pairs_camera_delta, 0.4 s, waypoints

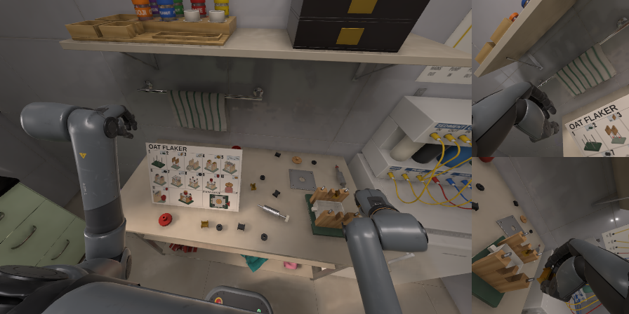R 424 174 544, 45 53 72, 14 -84 53, 22, tips 17 28 123, 25 67 125, 6 65 125, -14 43 56. L -345 -86 536, -5 40 92, 9 91 -39, 14, tips 16 -31 123, 25 -62 124, 6 -62 124, -13 -40 66. Base. Camera 738, 0 -68 -73

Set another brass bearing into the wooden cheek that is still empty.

R: position x=-41 y=+24 z=+50 rotation rx=+2.5 ry=-0.7 rz=-5.4 grip=-15 thumb thumb_x=+3 thumb_y=+27 thumb_z=-9 index index_x=-1 index_y=-15 index_z=-4 middle middle_x=+0 middle_y=-13 middle_z=-5 ring ring_x=+0 ring_y=+0 ring_z=+0 | L: position x=+0 y=+0 z=+0 grip=+1 thumb thumb_x=+0 thumb_y=+1 thumb_z=+0 index index_x=+0 index_y=+0 index_z=+0 middle middle_x=+0 middle_y=+0 middle_z=+0 ring ring_x=+0 ring_y=+0 ring_z=+0 | base forward=+0 left=+0 turn_left=+0.0
